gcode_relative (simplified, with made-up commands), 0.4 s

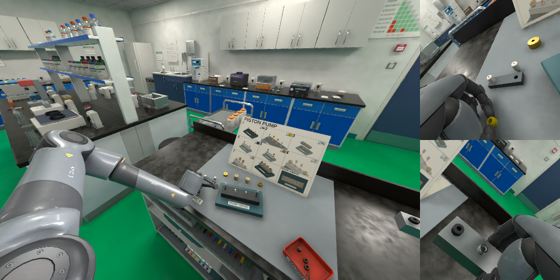R 490 -413 225, -2 -5 -100, 98 -20 -1, 35, tips 17 21 124, 26 72 125, 6 73 125, -15 73 121. L 543 278 9, 6 4 -100, -89 -45 -7, 3, tips 17 -31 107, 25 -55 109, 6 -44 74, -13 -40 66. Base. Camera 132 34 584, 78 34 -52, 40 -92 0

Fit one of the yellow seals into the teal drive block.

T1 G91 G1 X0.0 Y0.0 Z0.0 A0.0 B0.0 C0.0 S20.2
T2 G91 G1 X1.2 Y-4.0 Z38.3 A-0.5 B-0.1 C-3.9 S0.0
T2 M100 (thumb) 0.3 -6.5 -2.4
T2 M100 (index) -1.0 5.0 -2.2
T2 M100 (middle) 0.0 -0.1 -3.7
T2 M100 (ring) -0.1 0.0 -3.7
